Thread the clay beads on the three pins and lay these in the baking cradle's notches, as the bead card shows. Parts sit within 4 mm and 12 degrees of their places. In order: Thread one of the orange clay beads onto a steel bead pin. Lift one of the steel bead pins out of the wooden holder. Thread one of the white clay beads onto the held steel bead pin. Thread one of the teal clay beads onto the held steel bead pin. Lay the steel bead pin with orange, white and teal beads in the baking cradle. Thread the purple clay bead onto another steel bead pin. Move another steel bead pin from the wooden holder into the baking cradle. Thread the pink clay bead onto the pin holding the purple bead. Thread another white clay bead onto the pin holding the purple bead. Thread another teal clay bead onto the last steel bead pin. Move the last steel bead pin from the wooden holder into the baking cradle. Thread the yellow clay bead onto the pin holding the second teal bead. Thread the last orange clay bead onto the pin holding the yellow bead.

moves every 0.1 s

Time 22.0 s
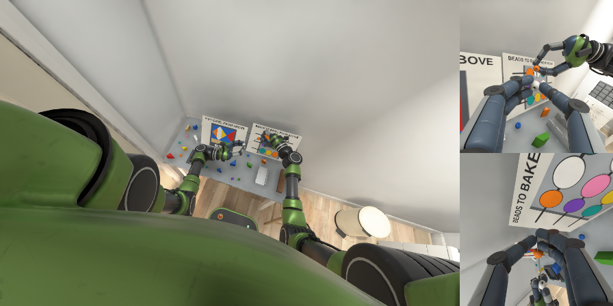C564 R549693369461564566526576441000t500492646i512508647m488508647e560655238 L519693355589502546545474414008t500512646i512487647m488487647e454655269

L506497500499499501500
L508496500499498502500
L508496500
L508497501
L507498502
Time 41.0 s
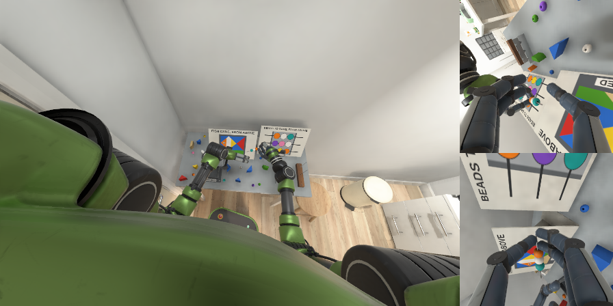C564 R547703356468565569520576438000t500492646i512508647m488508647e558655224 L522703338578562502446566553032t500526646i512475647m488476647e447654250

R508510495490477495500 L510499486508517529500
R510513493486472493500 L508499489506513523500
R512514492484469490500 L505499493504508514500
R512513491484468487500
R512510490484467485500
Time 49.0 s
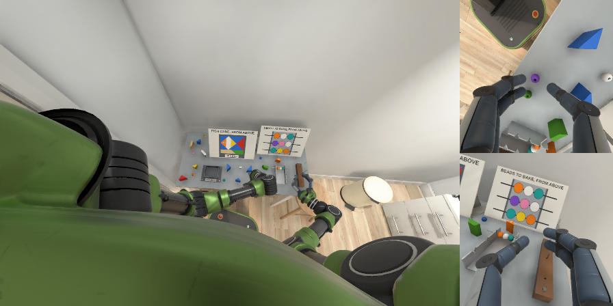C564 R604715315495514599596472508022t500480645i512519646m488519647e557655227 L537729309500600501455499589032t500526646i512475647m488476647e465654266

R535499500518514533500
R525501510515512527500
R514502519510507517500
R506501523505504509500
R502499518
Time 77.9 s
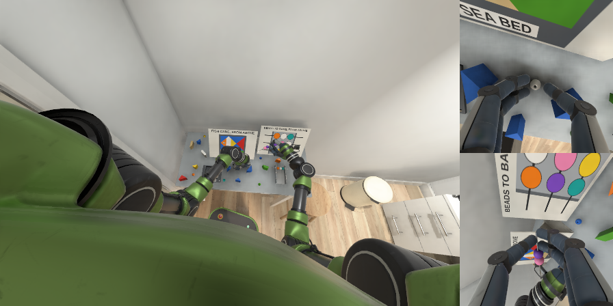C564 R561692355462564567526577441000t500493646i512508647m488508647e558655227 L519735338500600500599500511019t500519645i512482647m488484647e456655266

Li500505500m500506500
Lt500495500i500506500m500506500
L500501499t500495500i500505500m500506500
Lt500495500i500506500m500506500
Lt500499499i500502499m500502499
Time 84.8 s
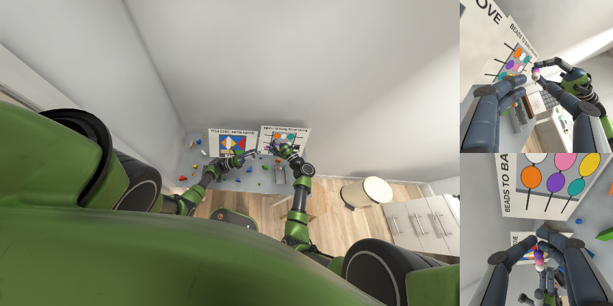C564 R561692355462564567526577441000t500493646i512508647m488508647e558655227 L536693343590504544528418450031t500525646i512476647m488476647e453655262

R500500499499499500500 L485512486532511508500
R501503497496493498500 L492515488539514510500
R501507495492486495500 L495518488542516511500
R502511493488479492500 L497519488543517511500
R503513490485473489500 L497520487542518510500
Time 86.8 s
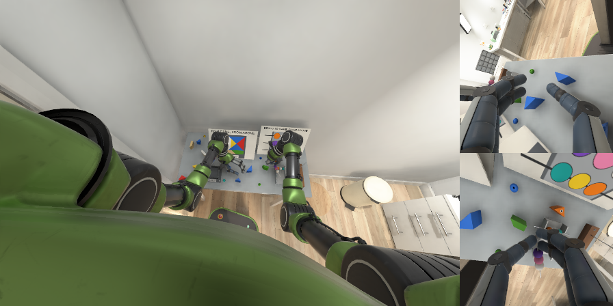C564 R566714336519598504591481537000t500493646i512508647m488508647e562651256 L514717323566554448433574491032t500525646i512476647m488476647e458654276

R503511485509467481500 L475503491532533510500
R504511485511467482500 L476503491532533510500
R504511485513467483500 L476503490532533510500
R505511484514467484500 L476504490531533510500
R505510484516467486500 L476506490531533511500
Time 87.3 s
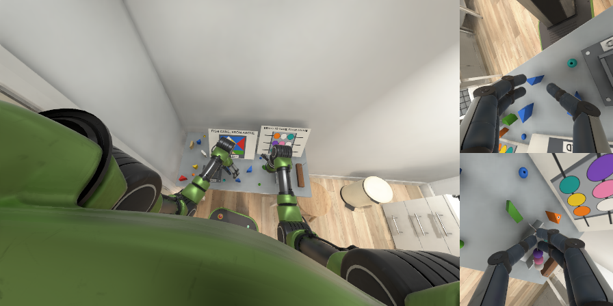C564 R568718332533588533559453566000t500493646i512508647m488508647e558654241 L503720320533584456435554553032t500525646i512476647m488476647e453655263

R505510485517467488500 L477508490531534511500
R505511486518467489500 L478510490531534510500
R505512486518467491500 L480513491530534510500
R505512487518468492500 L482516492529533509500
R504510489517473494500 L486515493525528507500
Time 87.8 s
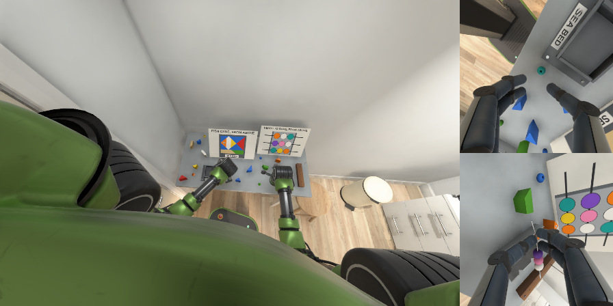C564 R570723328521572566519431570000t500493646i512508647m488508647e557655220 L494726318505599487465514593032t500525646i512476647m488476647e441654249

R503508492514478496500 L489513495519522505500
R502505495 L494508497512514503500
R501503497504493499500 L497505498
R500501499
hold
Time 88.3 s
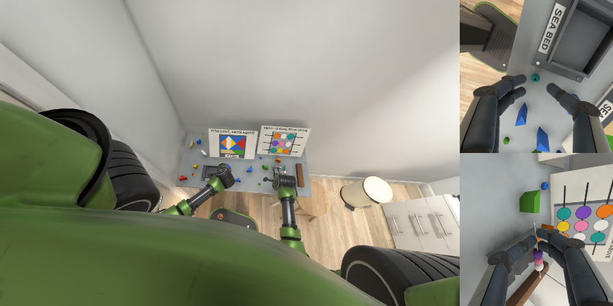C564 R571724327511565575506424564000t500493646i512508647m488508647e556654213 L492728317500600500480500598032t500525646i512476647m488476647e433652245

hold
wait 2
R500500499501500501500
R500502500501500503500
R501504499501500506500
R502504500501500508500
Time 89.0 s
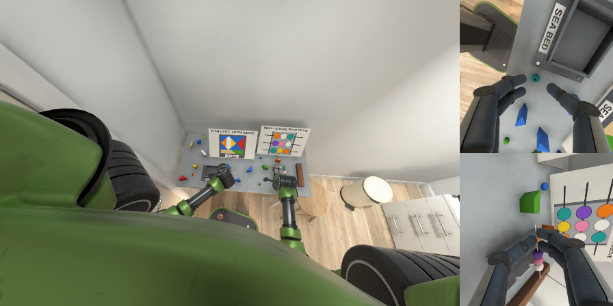C564 R571725327509564576509424564000t500493646i512508647m488508647e556654213 L492728317500600500480500598032t500525646i512476647m488476647e433652245

R502505499501500509500
R501504499502500509500
R501504499502500507500
R501503499501500505500
R500504499
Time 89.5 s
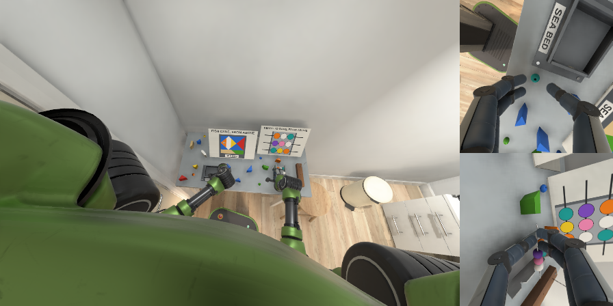C564 R571727327503564577517424562000t500493646i512508647m488508647e555654214 L492728317500600500480500598032t500525646i512476647m488476647e433652245

R500505499500500502500
R500506499
R500506500
hold
hold
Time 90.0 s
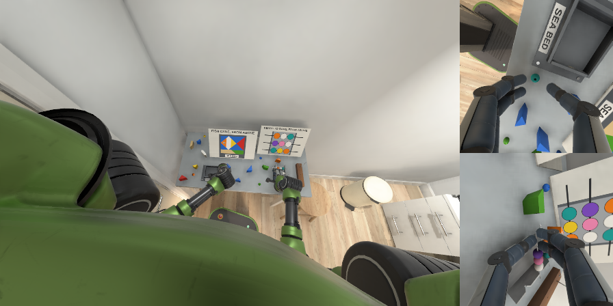C564 R571729327501564577519424562000t500493646i512508647m488508647e555654215 L492728317500600500480500598032t500525646i512476647m488476647e433652245

hold
R500500499
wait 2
R500500499501500500500t500502499i500498499m500497499
R500500499502500500500t500501500i500499500m500499500
Rt500498500i500502500m500502500
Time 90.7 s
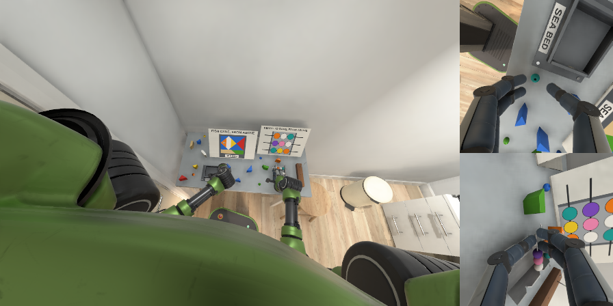C564 R571730327501563578519424562000t500492646i512508647m488508647e555654215 L492728317500600500480500598032t500525646i512476647m488476647e433652245

Rt500497500i500503500m500503500
Rt500496500i500504500m500504500
Rt500492500i500507500m500508500
Rt500490499i500509499m500509499
Ri500507499
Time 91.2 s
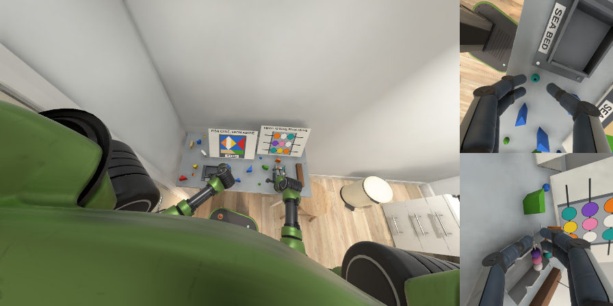C564 R571730327501562578519423561015t500484646i512515647m488516647e555654214 L492728317500600500480500598032t500525646i512476647m488476647e433652245

R499500499499500500500t500496499
Rm500501500
R499498496499500500500
R500495493
R500492491
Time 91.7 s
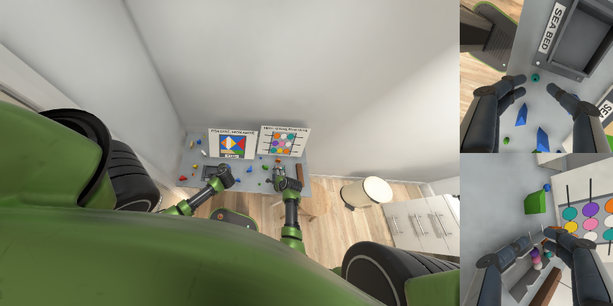C564 R571729326501563577519424562022t500480645i512519646m488519646e555654214 L492728317500600500480500598032t500525646i512476647m488476647e433652245

R500488489
R501480489501501503500
R505472490503503508500
R516473493508508519500
R527477498512512529500
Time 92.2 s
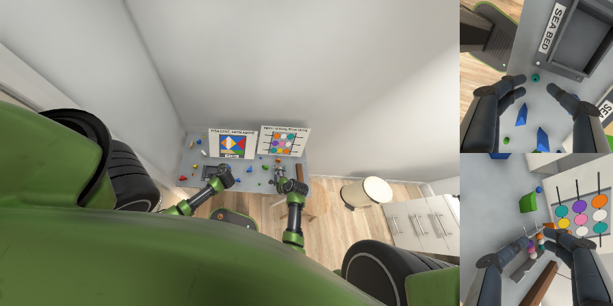C564 R572723322499562578524424560022t500480645i512519646m488519646e552653209 L492728317500600500480500598032t500525646i512476647m488476647e433652245

R539484501516515536500
R546488503519516539500
R551490504520516540500
R554492504521517540500
R554493503521517540500
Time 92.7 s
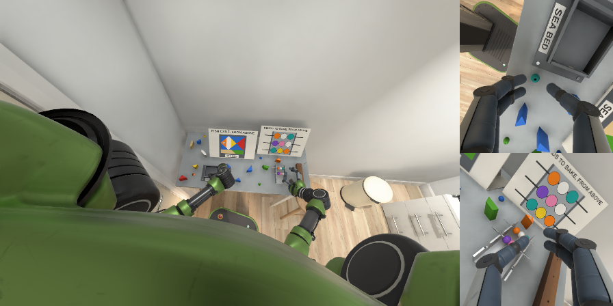C564 R588717323490541591570438535022t500480645i512519646m488519646e552655221 L492728317500600500480500598032t500525646i512476647m488476647e433652245

R553494503521517540500
R550496505521517540500
R546497507521516538500
R537499512518514533500
R526500516515512527500
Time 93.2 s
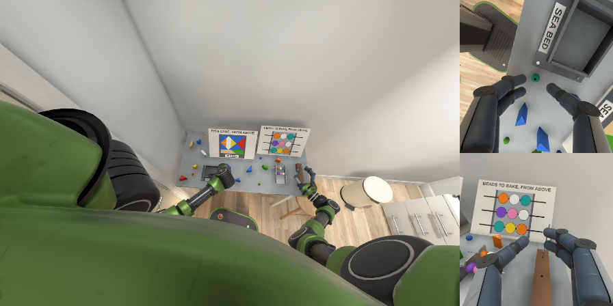C564 R610714327500506600599486501022t500480645i512519646m488519646e571654236 L492728317500600500480500598032t500525646i512476647m488476647e433652245

R515501521509508517500
R507500523
R502500517
hold
R499500503
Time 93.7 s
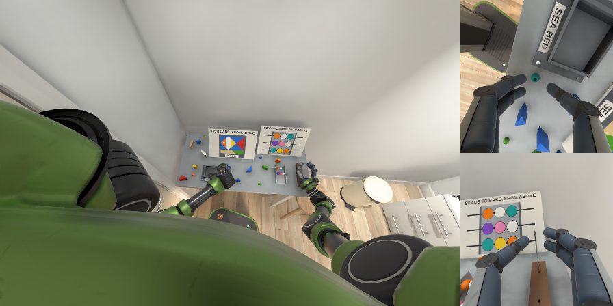C564 R614715334506499600600502494022t500480645i512519646m488519646e582650245 L492728317500600500480500598032t500525646i512476647m488476647e433652244

hold
R499499500
hold
hold
hold
R499499500501500501500t500505500i500496500m500496500 L499510499t500495500i500506500m500506500
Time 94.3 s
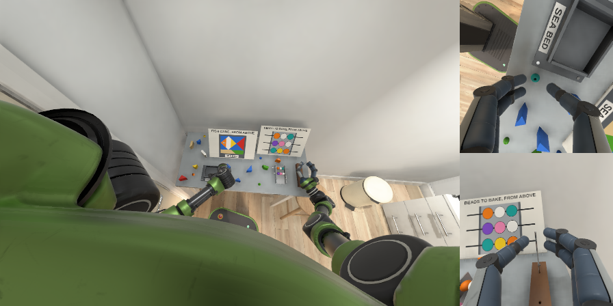C564 R614715335506499600600501494022t500480645i512519646m488519646e582650245 L492729317500600500480500598031t500525646i512476647m488476647e433652244

R499498501 L499519499
Rt500505500i500496500m500496500 L499522499t500495500i500506500m500506500
Rt500505500i500496500m500496500 L499519500t500495500i500506500m500506500
Rt500505500i500496500m500496500 Lt500495500i500506500m500506500
Rt500505500i500496500m500496500 Lt500495500i500506500m500506500
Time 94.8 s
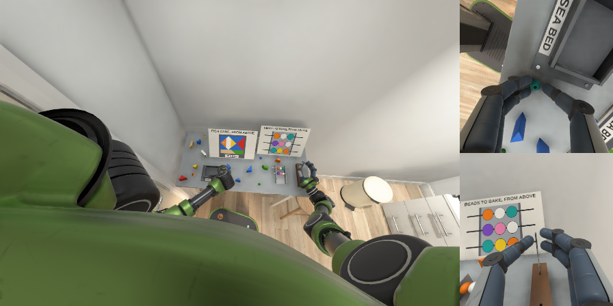C564 R614714335506498600600503494008t500488645i512513646m488513646e583650246 L492736317500600500480500598014t500517646i512486647m488486647e434652246

Rt500505500i500496500m500496500 L499502499t500495500i500506500m500506500
Rt500505500i500496500m500496500 Lt500495500i500506500m500506500
Rt500505500i500495500m500496500 Lt500500499i500501500m500506500
Ri500495500m500496500 Lt500497499i500503499m500502499
Rt500502499i500499499m500499499 Lt500495498i500504498m500503498
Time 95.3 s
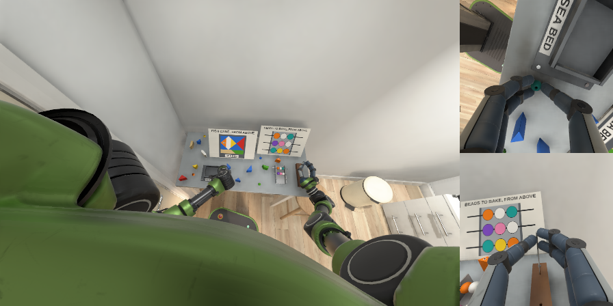C564 R614714336506498600600502494000t500492646i512509647m488509647e583650246 L492736317500600500480500598009t500516646i512488647m488490647e434652246

Rt500504497i500498498m500498498 Lt500494498m500502498
hold
Rt500505498i500496499m500496499
R499498499 L500494500499499499500
R499496499 L503481502497496496500
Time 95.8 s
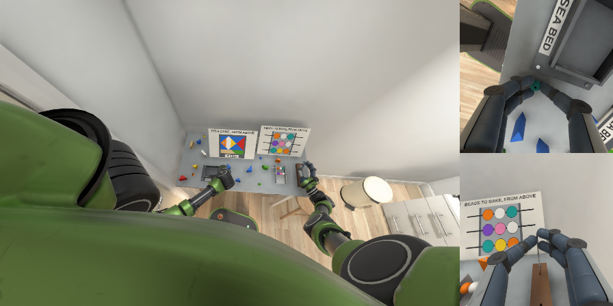C564 R614714335506498600600503494000t500493645i512509647m488509646e583650246 L492735317500600499480501598008t500514645i512488647m488490646e434652246

R500493499 L508468508493489490500
R500491499 L512459514489481481500
R499489499 L515459519486476474500
R499487499 L515463523485473469500
R498484500499500501500 L515469525486472466500
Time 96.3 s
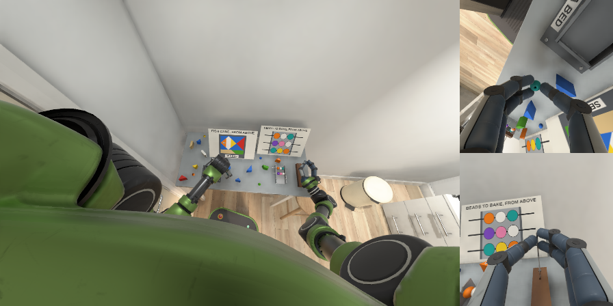C564 R614711335506498600600503494000t500493645i512509647m488509647e578652243 L498720324532594488457526586008t500514645i512488647m488490646e440653244

R496481500498501504500 L513474525486472465500
R489479503496501510500 L512477525487472464500
R478478507492502518500 L511479524488472464500
R466480511488503526500 L511480524488472464500
R456484513485504530500 L511481524488472464500
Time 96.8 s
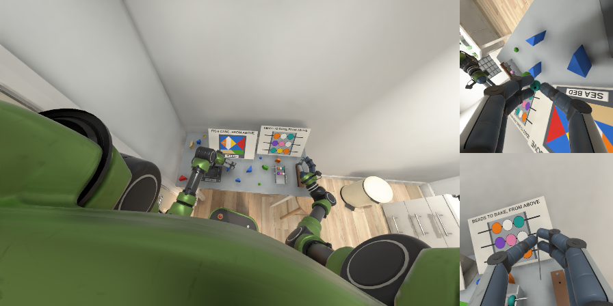C564 R609704338508509599598519491000t500493645i512509647m488509647e566655234 L504712333574567494450560562008t500514645i512488647m488490646e447653243

R450489515484504533500 L511483523488472464500
R446493516483504533500 L511483523488472464500
R445496517483504533500 L512485521488473464500
R444498517483504533500 L512486519488473464500
R443498517483504533500 L513490516490477469500
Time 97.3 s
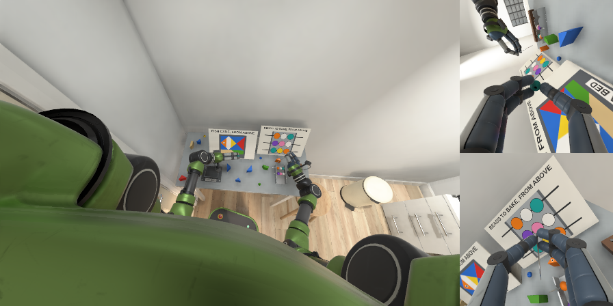C564 R586702345503538592577559474000t500493645i512509647m488509647e555655224 L511704344595520523474592530008t500514645i512488647m488490646e450653244

R443499517482504533500 L515493513492483477500
R443499516482504533500 L514497508495490486500
R443499517482505533500 L510498504
R443500517482505533500
R443500517483505533500
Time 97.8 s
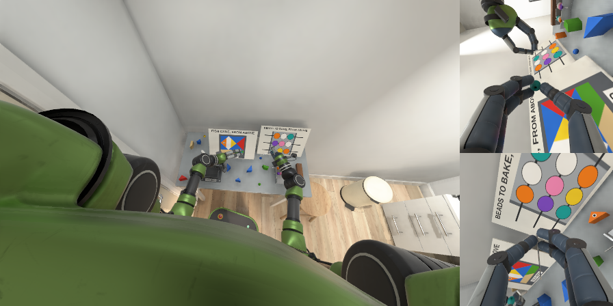C564 R562702352486559580542577451000t500493645i512509647m488509647e556655220 L515702347594506533486596523008t500514645i512488647m488490646e450654244

R449499515485504530500
R457499512487503525500
R470499507491502517500
R483499503
R492499501498501504500
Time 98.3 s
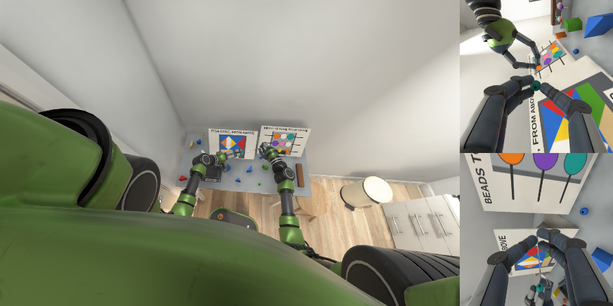C564 R548702356472564572518577439000t500493645i512509647m488509647e557655223 L515702347594506533486596523008t500514645i512488647m488490646e450654244

hold
hold
hold
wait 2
L504500500i500505498m500502500
L507500501500501499500
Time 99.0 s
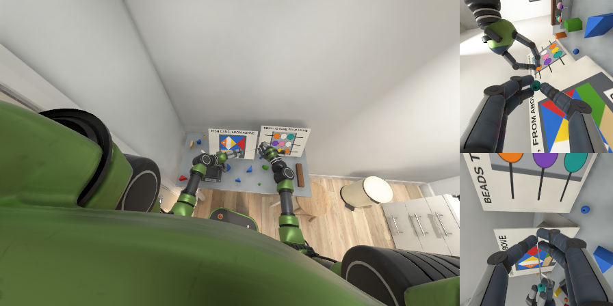C564 R547702356471564571517577438000t500493645i512509647m488509647e557655223 L516702347594506533486596523008t500514645i512488647m488490647e450654245

L510500501
L510501502
L509501501
L508500502
L508499502501500500500
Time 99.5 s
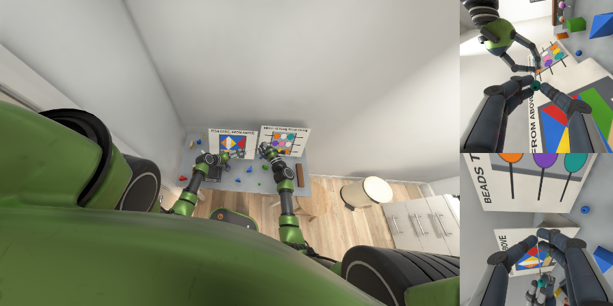C564 R547702356471564571517577438000t500493645i512509647m488509647e557655223 L519703348595505532487597523008t500514645i512488647m488490647e449654247

L507499502
L505500501
L503500500
Rt500503499i500495498
hold
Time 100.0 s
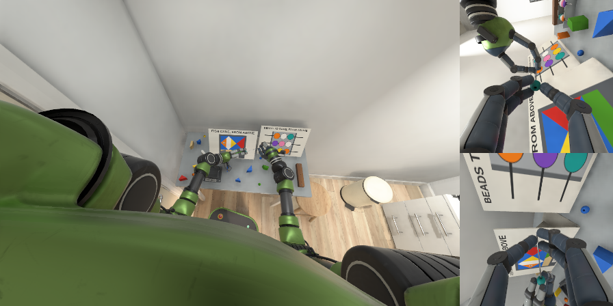C564 R547702356471564571517577438000t500493646i512509647m488509647e557655223 L521703349595505532487596523008t500514645i512488647m488490647e449654248

hold
L504500500
L510500502
L518500505
L525501507
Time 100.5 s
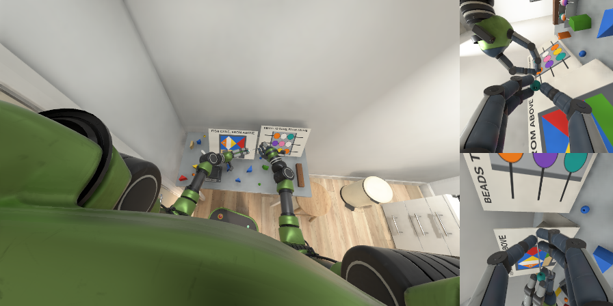C564 R547702356471564571517577438000t500493646i512509646m488509647e557655223 L525703350595505532487596523008t500514645i512488647m488490647e449654250

L529501509
L531501509
L528500509
L523500507
L517500505
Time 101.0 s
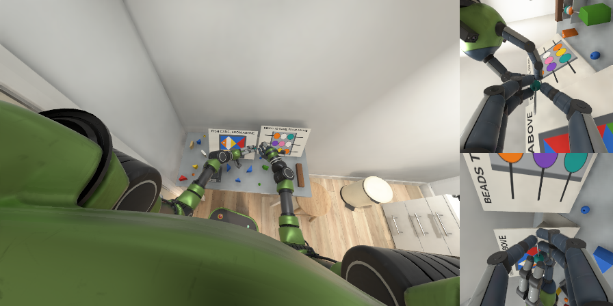C564 R547702356471564571517577438000t500493646i512508646m488509647e557655223 L536704354595505532487596523008t500514645i512488647m488490647e451655257

L511501503t500496499m500503498
L507500501
Rt500504499i500497499
hold
hold
